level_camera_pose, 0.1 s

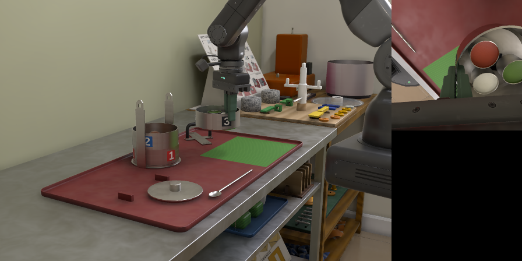R 94 277 1270, 1 100 0, -52 0 86, 2. Base. Camera 406, 0 24 97, 100 0 0
R523569567501600500448500586002 B500500500

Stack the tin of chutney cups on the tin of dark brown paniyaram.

R517565557500600500445500583000
